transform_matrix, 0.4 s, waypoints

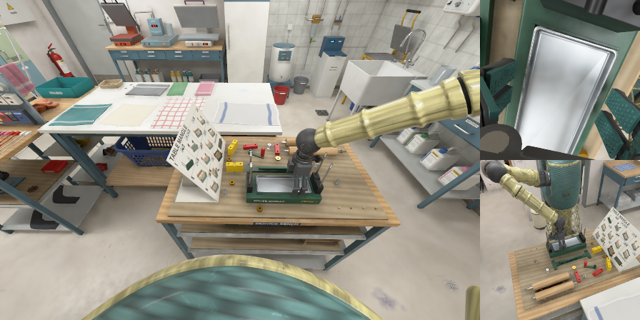R 623 -142 86, 1 -2 -100, -99 -15 0, 104. Base. Camera 131 14 685, 69 12 -71, 18 -98 0
matrix: 0.154 -0.988 0.008 0.623 -0.988 -0.154 -0.019 -0.142 0.020 -0.005 -1.000 0.086; gripper: 0.104
base: 0.000 0.000 0.000

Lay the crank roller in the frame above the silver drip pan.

matrix: 0.154 -0.988 0.005 0.665 -0.988 -0.154 -0.020 -0.153 0.021 -0.002 -1.000 0.144
